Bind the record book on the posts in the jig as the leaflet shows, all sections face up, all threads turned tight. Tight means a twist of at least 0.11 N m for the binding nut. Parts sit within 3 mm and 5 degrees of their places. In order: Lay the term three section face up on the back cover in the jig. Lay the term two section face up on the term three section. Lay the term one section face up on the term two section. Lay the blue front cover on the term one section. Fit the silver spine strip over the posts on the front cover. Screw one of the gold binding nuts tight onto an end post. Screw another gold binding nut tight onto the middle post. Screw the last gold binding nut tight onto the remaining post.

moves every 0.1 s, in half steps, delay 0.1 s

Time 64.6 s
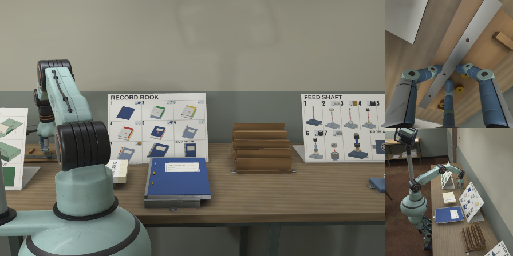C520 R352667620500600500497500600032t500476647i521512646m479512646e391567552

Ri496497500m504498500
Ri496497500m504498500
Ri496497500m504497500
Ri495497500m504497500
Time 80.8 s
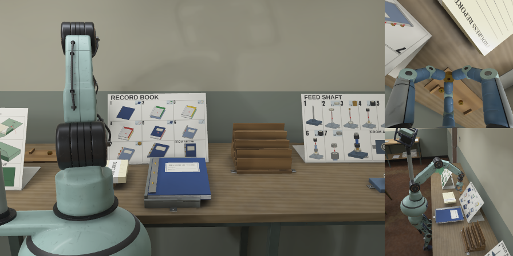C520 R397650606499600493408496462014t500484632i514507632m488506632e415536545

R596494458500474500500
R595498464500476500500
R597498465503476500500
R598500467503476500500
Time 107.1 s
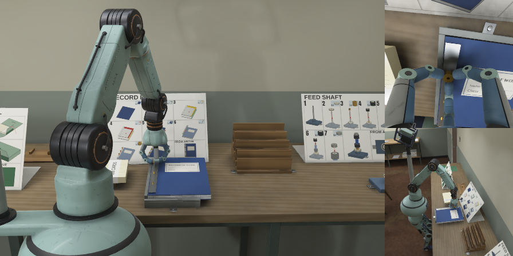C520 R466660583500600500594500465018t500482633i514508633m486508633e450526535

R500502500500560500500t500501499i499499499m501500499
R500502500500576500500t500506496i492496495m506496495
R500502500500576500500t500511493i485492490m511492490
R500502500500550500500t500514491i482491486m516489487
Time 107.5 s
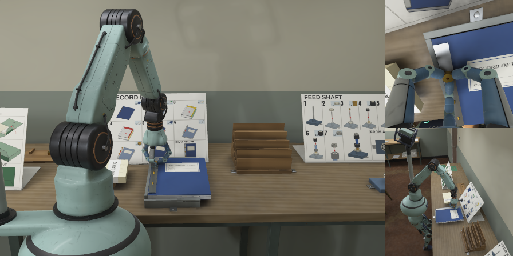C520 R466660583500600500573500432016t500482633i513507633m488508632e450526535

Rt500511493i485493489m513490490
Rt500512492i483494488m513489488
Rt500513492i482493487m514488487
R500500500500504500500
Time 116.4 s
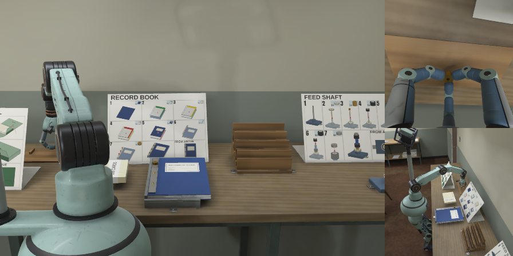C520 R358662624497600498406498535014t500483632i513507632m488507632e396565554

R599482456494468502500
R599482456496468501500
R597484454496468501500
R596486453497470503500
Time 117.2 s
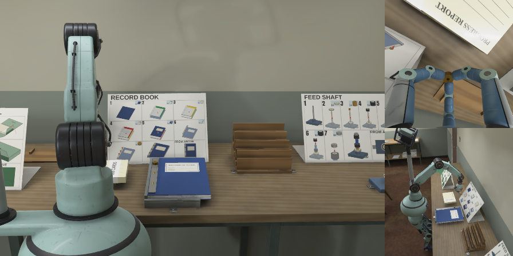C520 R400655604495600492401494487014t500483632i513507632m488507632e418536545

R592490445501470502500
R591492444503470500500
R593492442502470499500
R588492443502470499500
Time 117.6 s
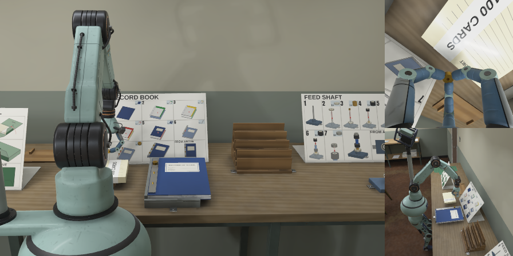C520 R420653592495600493407493464014t500483632i513507632m488507632e428527538

R590492442504472499500
R590494442503472497500
R590496439503472497500
R590498439503472497500
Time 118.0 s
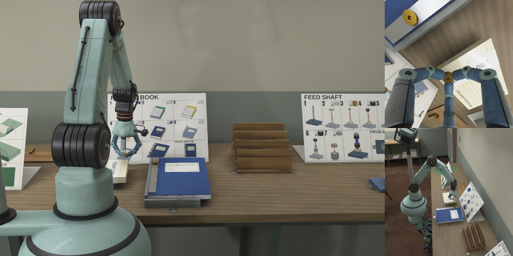C520 R440651580497600495417495445014t500483632i513507632m488507632e437520530

R589498441505472496500
R583502446505470496500
R571506453505470496500
R547508468503476497500
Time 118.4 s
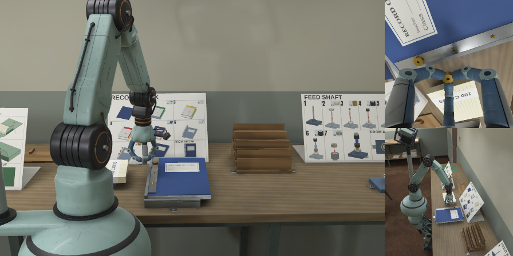C520 R459651567499600498430498428014t500483632i513507632m488507632e445516523

R524506485503484497500
R509504495500492497500
hold
hold
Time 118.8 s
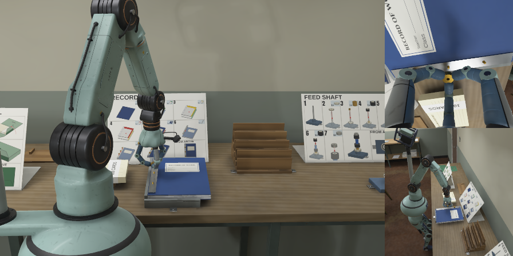C520 R466653563500600500440500420014t500483632i513507632m488507632e448515521

hold
hold
R502518499500498500500
R504534499500496500500
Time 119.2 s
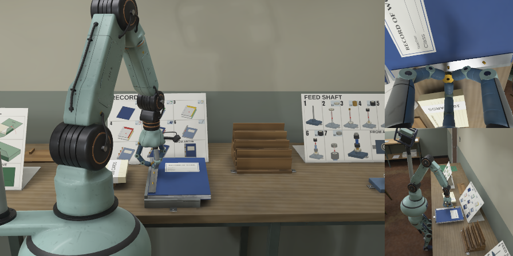C520 R466653563500600500440500420014t500483632i513507632m488507632e448516522

R503532500500496500500
R501522502
R500514500500504500500
R500506500500510500500
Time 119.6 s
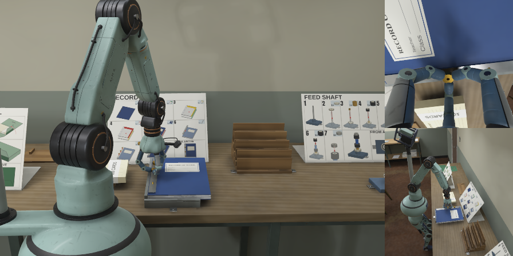C520 R466659563500600500442500418014t500483632i513507632m488507632e450519526

R500502500500516500500i492496495m507495496
R500502500500526500500
R500502500500558500500
R498502501501592502500
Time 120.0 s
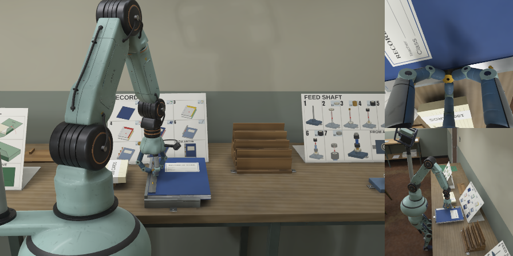C520 R466659563500600500433500426014t500483632i513507632m488507632e450519527

R498502501501606502500
R500502503500610500500
R500502503500612500500
R501502502500612500500
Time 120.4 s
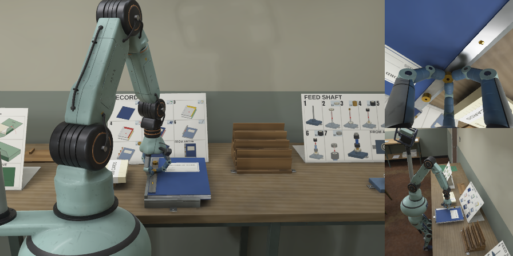C520 R466659563500600500401500490014t500483632i513507631m488507632e450519527

R501502502500610500500
R500502500498612501500
R500502500498610501500
R500502500500612500500
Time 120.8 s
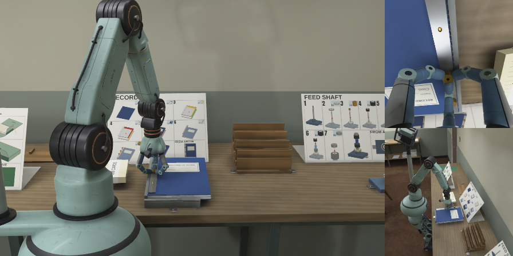C520 R466659564500600500425500566014t500483632i513507631m488507632e450520527

R500502500500610500500
R500502500501610502500
R502502499501612502500m506494495
R502502499500604500500
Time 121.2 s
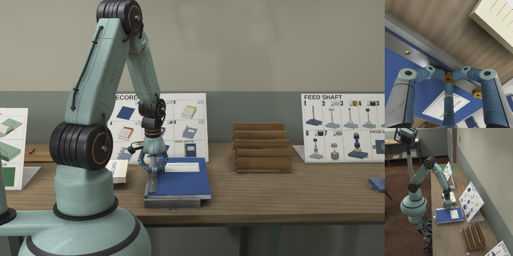C520 R467660564500600500496500600014t500483632i512507631m488507632e451520527

R500502500500564500500
R500502500500524500500
hold
hold
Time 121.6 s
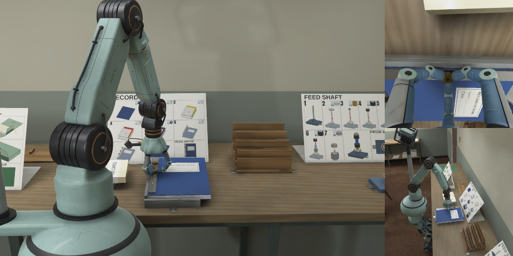C520 R467660564500600500545500589014t500483632i512507631m488506632e451520527

Rt500504498i495497497m505496497
R500498500t500501499i498499499m502499499
R499488498t500499500i501501500m499500500
R498480501t500497500i503502500m497501500
R503484510t500496500i503502500m497502500
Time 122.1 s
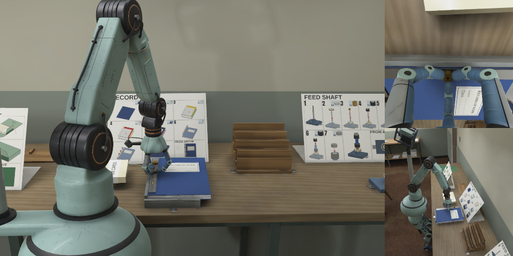C520 R467658564500600500545500589016t500482632i513508632m487507632e450519526

R509496516t500498500i504502500m496503500
R508508512
R501512504i503501500
R491512508500494500500t500499502i502500501
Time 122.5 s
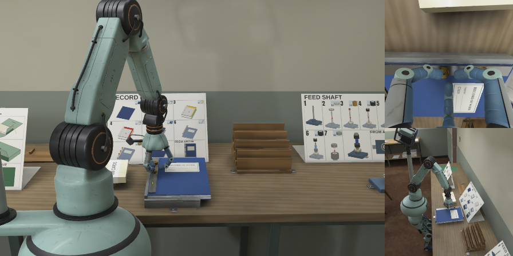C520 R468657566500600500545500589023t500480630i517510632m483509632e450519526

R486510517500486500500m499501500
R494510524500484500500
R504510523500484500500t500497505
R513508515502482499500t500496506
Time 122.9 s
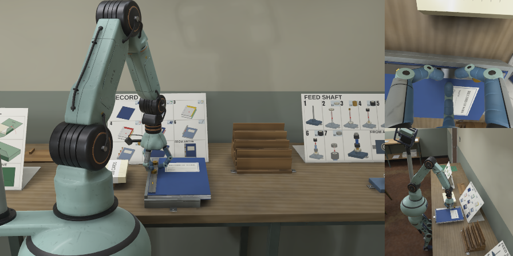C520 R467658569500600499537501593024t500481629i518510633m482510632e450520528

R519508507503482500500
R519510494503484500500t500495506
R515510484502484499500t500495506
R502510477500482500500t500493507
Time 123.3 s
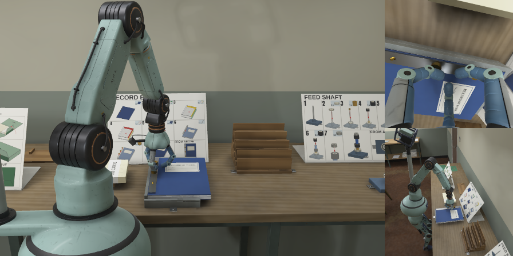C520 R470658570500600500525500597023t500483630i518510633m482510632e451521528

R489510475500482500500
R478508480500482500500t500488508
R469508485500484500500t500484509
R465508493500484500500t500481510
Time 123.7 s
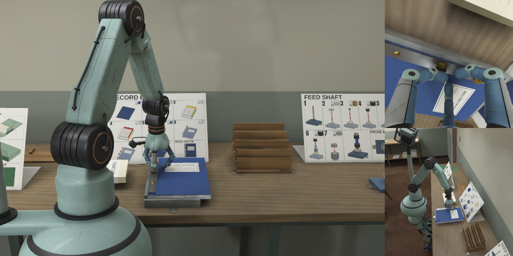C520 R469658568500600500512500599019t500490628i518510633m482510632e451520527

R470506502500484500500t500477511
R489510515500482500500t500480511
R504512520500482500500t500483509
R513514515500484500500
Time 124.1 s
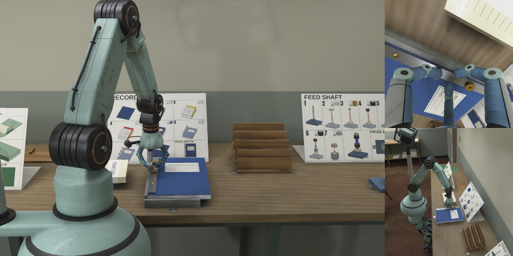C520 R464657569500600499500501600028t500476632i518510633m482510632e449520528

R521516506501484502500t500490508
R520516493503482500500t500493508
R514516483503482500500t500494508
R503516476503482500500t500494508
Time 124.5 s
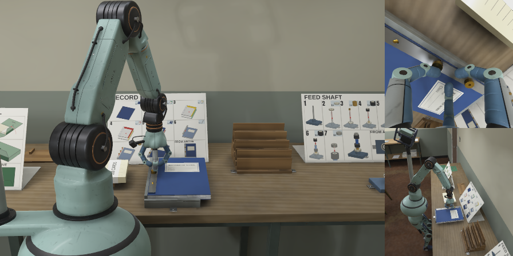C520 R468657570501600499488501599028t500476632i518510633m482510632e450521528

R492516475503484500500
R482516481501484502500t500490509
R472514492501482502500
R473514505501482502500
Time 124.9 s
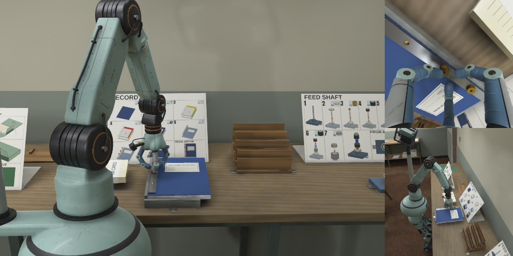C520 R466657566500600499476501597026t500479632i518510633m482510632e450519527

R478516514501484502500
R487518519501484502500
R500518521503484500500t500493507
R510520518504484502500t500497506
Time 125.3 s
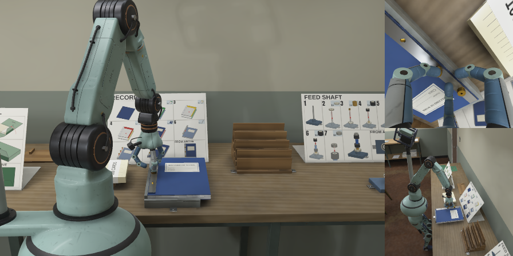C520 R463657568501600498464502593030t500473634i518510633m482510632e448519527

R519520513504482502500t500499506
R520520499503482503500t500499505
R514518486503482500500t500497505
R503516479503482500500t500495506
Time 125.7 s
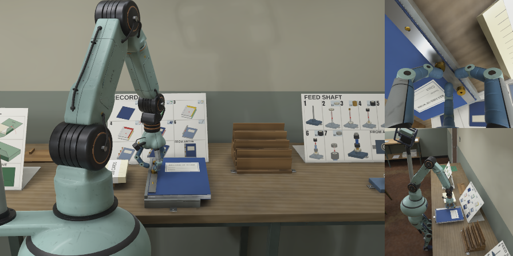C520 R466657569500600499453501588025t500481632i518510633m482510632e449520528

R493514477501482502500
R480514480501482502500t500490507
R471514488501484502500
R472514501500484503500t500489507
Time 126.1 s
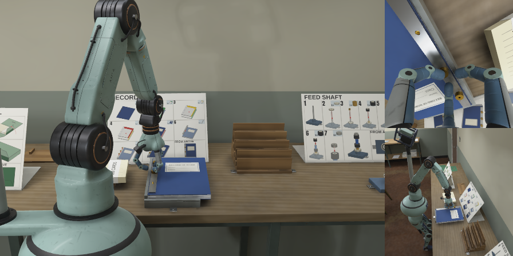C520 R464657566501600500442501581024t500482631i518510633m482510632e449519526

R478514511500484503500t500490507
R490514516501484502500
R501516520501484502500
R513516515501482502500
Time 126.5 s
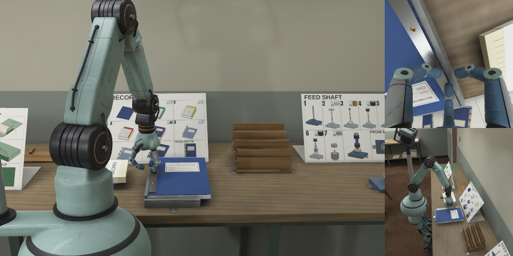C520 R461657568501600499433501574027t500477632i518510633m482510632e447519527

R521516506503482503500t500496506
R520516493503482503500t500495506
R514514483501482502500
R503514476501484502500
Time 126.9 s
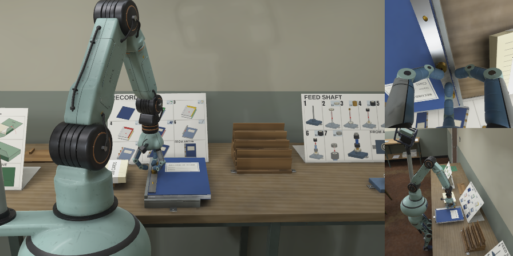C520 R465658568501600500424501565024t500482631i518510633m482510632e448520528

R491514474500484503500t500490507
R479514478500482503500
R473514486500482503500t500490507
R473514499500484503500t500491507
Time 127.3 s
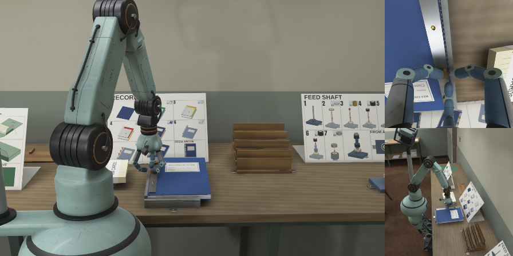C520 R463657565501600500416501554025t500480631i518510633m482510632e448518526

R479514510500484503500t500492507
R491514518501484502500
R504516520501484502500
R514516514500482503500t500496506
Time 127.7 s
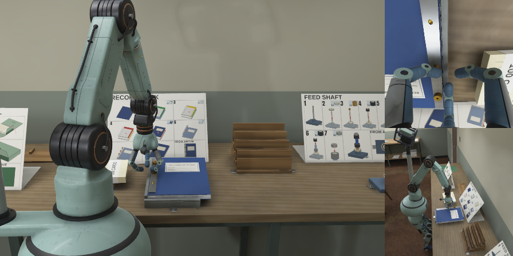C520 R460657566502600500410501544027t500477632i518510633m482510632e446518526

R520516504500482503500t500496506
R520514493501482504500t500495506
R514514483503482503500
R505514475501484502500t500491507
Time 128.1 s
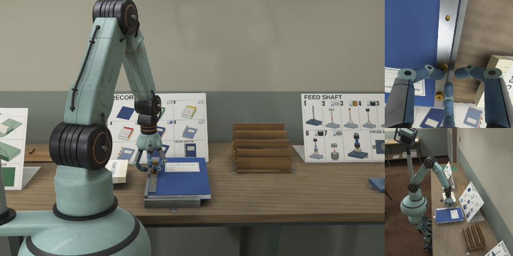C520 R464658567501600500405501532024t500482631i518510633m482510632e448519527

R492512472498484501500t500490507
R481512477497484503500t500490507
R476514487500482503500t500490507
R476514497500482503500
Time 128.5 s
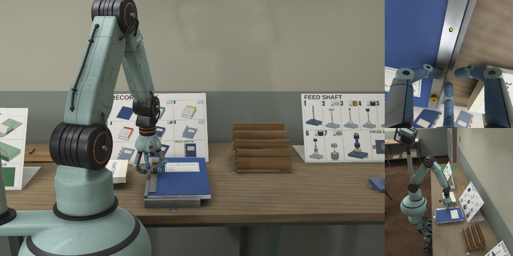C520 R462658563501600500402501521026t500478631i518510633m482510632e447518525

R481514508500484503500
R490516516498484504500t500496506
R503516519498484504500t500497506
R514516514500484503500t500498506
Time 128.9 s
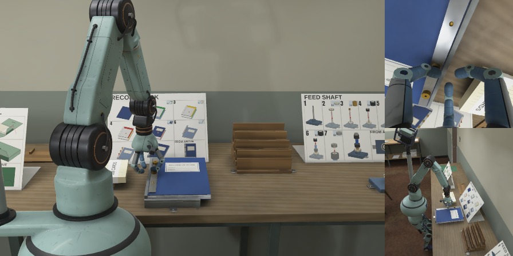C520 R460657564501600500400501509027t500477632i518510633m482510632e446518526

R521514506500482503500
R520514493500482503500
R516514481500482503500
R505512472500484503500t500490507
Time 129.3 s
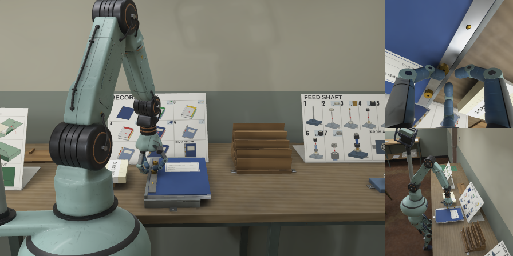C520 R463658565501600500400501496023t500483631i518510633m482510632e448519526

R493512470500484503500
R483514477498484501500t500490507
R478514487498484501500
R482514491497490503500t500492506
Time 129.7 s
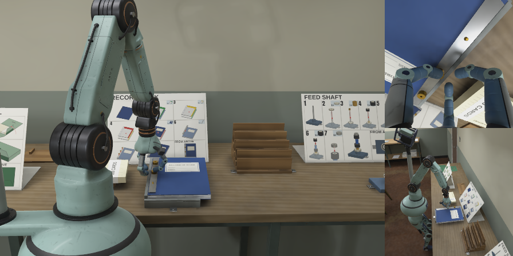C520 R462658561502600501401502484027t500478632i518510633m482510632e448517524

Rt500495506
Rt500497505
Rt500498505
R495516497498498504500t500499505
R490516503498492504500t500500505
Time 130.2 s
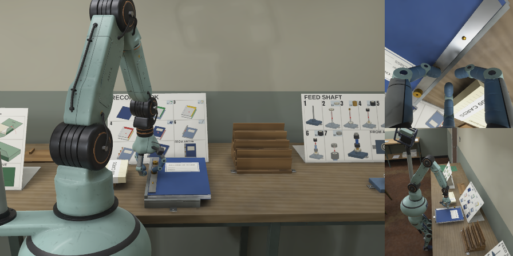C520 R461657561502600501402502481028t500475632i518510633m482510632e447517524

R486516512497488503500t500500505
R493516516497484503500t500500505
R504514517498482504500t500499505
R515514511498482504500
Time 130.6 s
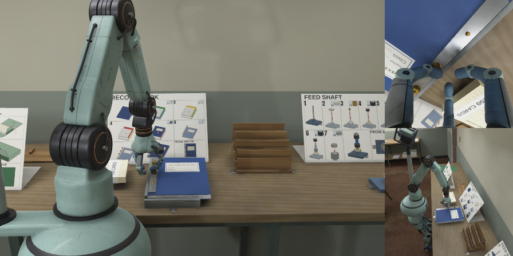C520 R460658562502600500404502473025t500480631i518510633m482510632e446517525

R521514503500484503500t500495505
R521512490498484501500t500492506
R517512480498482501500t500490507
R506510474498482501500t500489507
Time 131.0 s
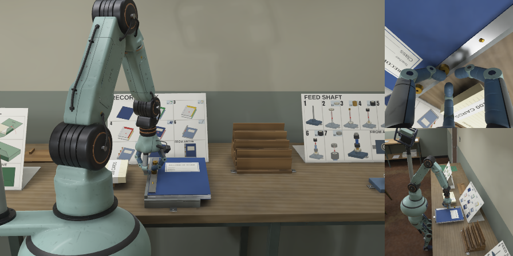C520 R463658563501600501408501462022t500485630i518510633m482510632e448518526

R497512471498484501500t500488507
R486512478498484501500t500489507
R479512484497484503500
R484506490
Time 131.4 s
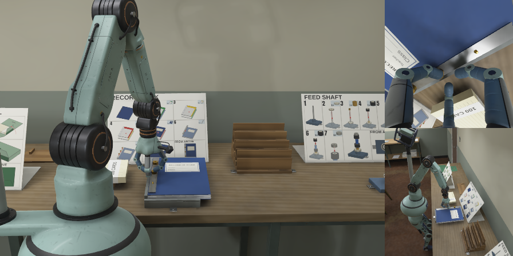C520 R463658559501600501413502450027t500478631i518510633m482510632e448517524

R493500498t500496506
R516500515t500499505
R536504533t500500503
R529512528t500499502
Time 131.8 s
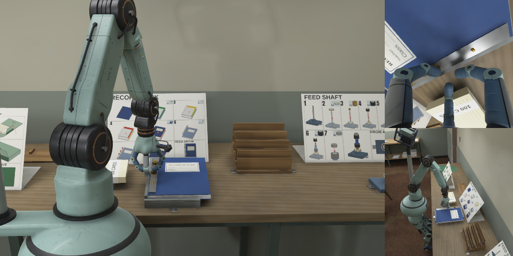C520 R463657559501600500415501447028t500476635i518510633m482510632e448516523

R512518511t500499502
R501518502t500503498
R500512500t500504496
R500508500
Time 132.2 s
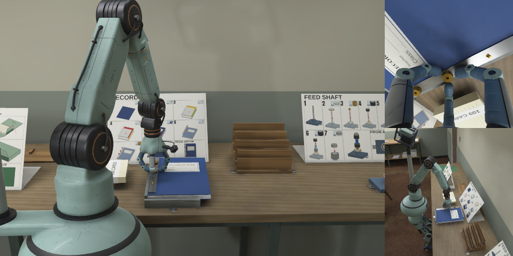C520 R466660563500600500415500447028t500476636i518510633m482510632e450519527

Rt500503497
Rt500504497
Ri501501502
Rt500503498i497498502m504498500
R500502500500504500500t500502499
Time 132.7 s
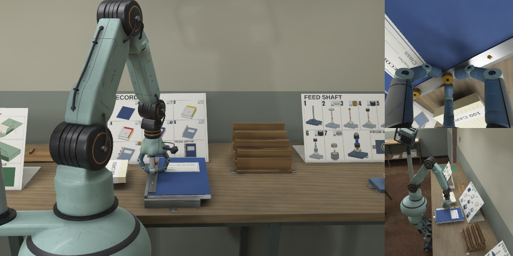C520 R466660563500600500415500447027t500477634i517510631m482510632e451520527

R500500500500512500500
R498500501501516502500i497498501m499500500
R500502500501524502500i496498500
R500502500500556500500
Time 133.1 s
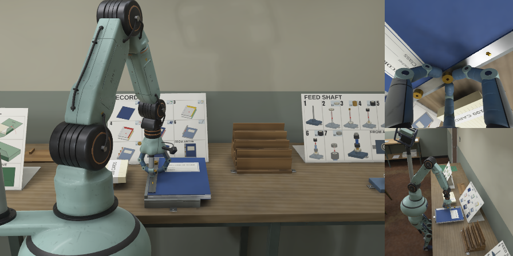C520 R466660563500600500411500455023t500477633i514507632m484511633e451520527

R500502503500588500500t500504498i497499498m505496497
R500502503500602500500t500508495i491496494m512491492
R503502503500604500500t500513492i486493488m517486486
R503500500500606500500t500514491m515483486
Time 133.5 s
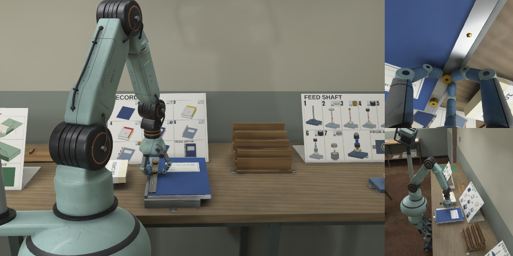C520 R466660563500600500401500516021t500478633i511506631m487516633e451520527

R503500500500608500500t500516490m510480488
R500500500500608500500i485491489m507488493
R499502496498606501500i482491487
R495504491500606503500m507492493
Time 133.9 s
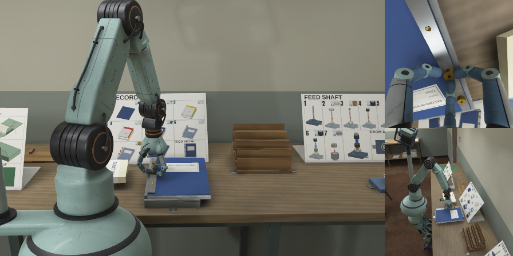C520 R468660565501600501442500581016t500477634i515510632m495505627e451520527

R489502491500608503500t500516489
R484502487498610501500m504498497
R478502490498610501500t500518489i480487485m503498499
R472500495500612503500i488489491m503500501
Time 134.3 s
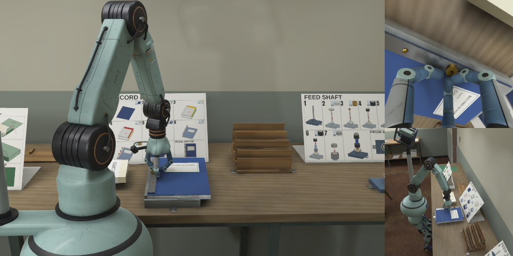C520 R471660564501600500514500599003t500483632i505507628m499498621e452520527

R466498503498614501500t500512493i489490492m505501502
R481500503499612498500
R489502509500608500500
R495504507500606500500t500514491i494485492m506500500
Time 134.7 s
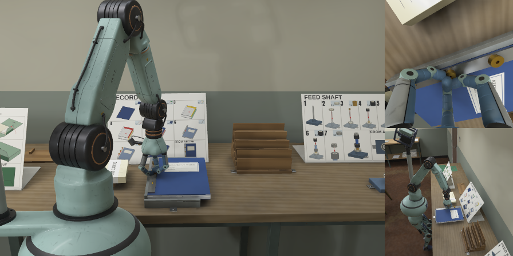C520 R467660563500600500581500558004t500486632i497511627m500496622e451520527

R497504505500606500500t500515491
R498504507500606500500
R502504509500598500500i495485493
R504506507500562500500t500516489i494485493m506501499
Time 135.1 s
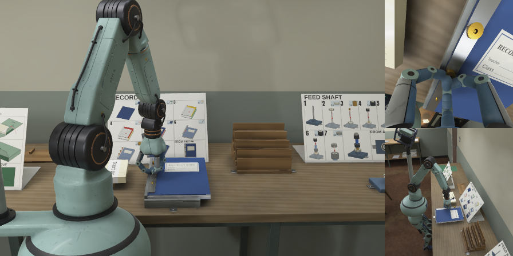C520 R466659562500600500599500484004t500486633i497510626m501495622e451519527

hold
hold
hold
R504500505
R503494503
